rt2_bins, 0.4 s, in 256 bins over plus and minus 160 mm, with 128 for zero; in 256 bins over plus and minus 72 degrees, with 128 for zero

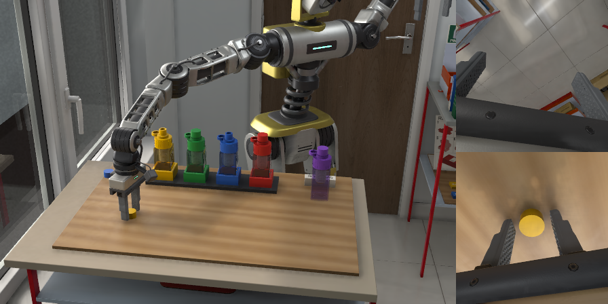R 273 -731 28, 0 0 -100, 63 -78 0, 46. L 277 293 455, 0 0 -100, 0 100 0, 110. Base. Camera 1627 -1169 847, -80 43 -42, 48 88 0

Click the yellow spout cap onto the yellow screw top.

0 128 128 127 128 128 128 212 128 128 128 128 128 128 0 128 128 128
